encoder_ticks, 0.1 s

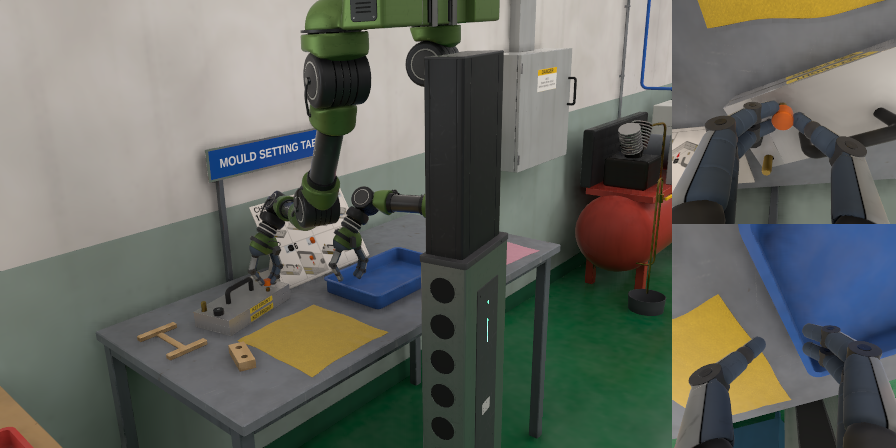R joints -6 -25 113 35 -68 117, 331 -136 96, 0 0 -100, -47 -88 0, 41, tips 0 -29 145, 12 28 146, -12 28 147. L joints -32 23 60 -39 -93 -76, 543 9 89, 0 0 -100, 34 94 0, 14, tips 0 17 145, 12 -14 146, -12 -15 146. Torso joints 830. Base. Camera -740 1349 833, 57 -76 -30, -81 -59 -5
1978,1765,3338,2447,1279,3375,41,0,-29,145,12,28,146,-12,28,147,1678,2314,2725,1604,996,1183,14,0,17,145,12,-14,146,-12,-15,146,830,0,0,2048

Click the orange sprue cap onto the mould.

1978,1765,3338,2447,1279,3375,40,0,-29,146,12,28,146,-12,28,146,1678,2321,2687,1604,1021,1202,1,0,6,141,12,-5,143,-12,-4,143,830,0,0,2048
